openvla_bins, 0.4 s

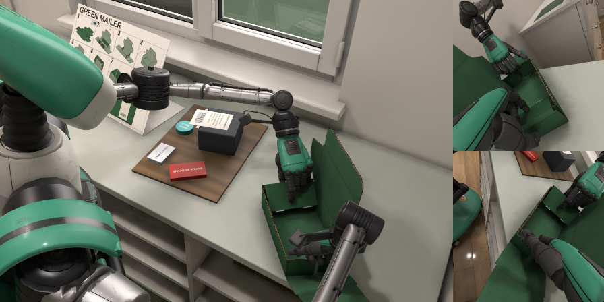R 200 261 878, 7 92 39, -20 -37 91, 0, tips 65 96 80, 23 81 105, 4 84 111, -13 78 106, -32 69 91. L 151 97 1074, 1 82 58, -23 -56 80, 22, tips 15 -25 124, 15 -81 126, 6 -43 74, -10 -40 66, -22 -40 59. Base. Camera 1618, 1 -75 -66

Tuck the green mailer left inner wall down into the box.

128 128 128 128 128 128 0 128 128 128 128 128 128 128 128 128 128 128 128 128 128 128 129 130 125 128 128 128 31 129 121 126 129 136 127 128 128 127 128 128 128 128 128 128 128 128 128
